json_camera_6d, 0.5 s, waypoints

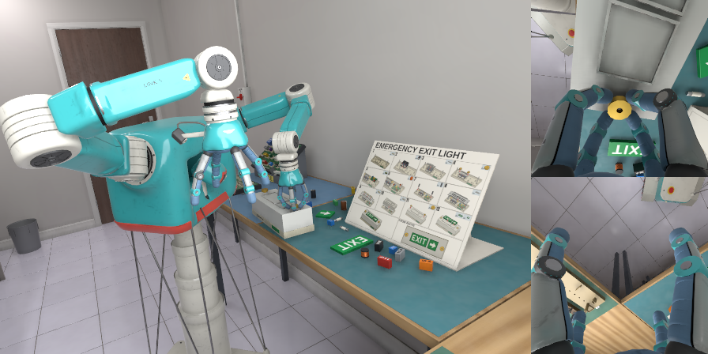R -62 22 652, 12 96 25, 84 -23 48, 126, tips 0 -73 123, 72 0 123, 0 72 123, -72 0 123. L 95 93 1167, 15 95 29, 12 -31 94, 24, tips 0 19 123, 19 0 123, 0 -19 123, -18 0 123. Base. Camera 486, -11 -96 -25
{"right": {"position": [-0.062, 0.022, 0.652], "rotation": [-0.524, -0.155, 0.838, 0.844, -0.230, 0.485], "gripper": 0.126, "thumb": [0.000, -0.073, 0.123], "index": [0.072, 0.000, 0.123], "middle": [0.000, 0.072, 0.123], "ring": [-0.072, 0.000, 0.123]}, "left": {"position": [0.095, 0.093, 1.167], "rotation": [-0.981, 0.110, 0.159, 0.118, -0.306, 0.945], "gripper": 0.024, "thumb": [0.000, 0.019, 0.123], "index": [0.019, 0.000, 0.123], "middle": [0.000, -0.019, 0.123], "ring": [-0.018, 0.000, 0.123]}, "base": [0.000, 0.000, 0.000]}

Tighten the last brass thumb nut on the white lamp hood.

{"right": {"position": [-0.062, 0.022, 0.652], "rotation": [-0.524, -0.155, 0.838, 0.844, -0.230, 0.485], "gripper": 0.126, "thumb": [0.000, -0.073, 0.123], "index": [0.072, 0.000, 0.123], "middle": [0.000, 0.072, 0.123], "ring": [-0.072, 0.000, 0.123]}, "left": {"position": [0.094, 0.081, 1.163], "rotation": [-0.984, 0.091, 0.153, 0.122, -0.281, 0.952], "gripper": 0.031, "thumb": [0.000, 0.022, 0.123], "index": [0.022, 0.000, 0.123], "middle": [0.000, -0.023, 0.123], "ring": [-0.023, 0.000, 0.122]}, "base": [0.000, 0.000, 0.000]}
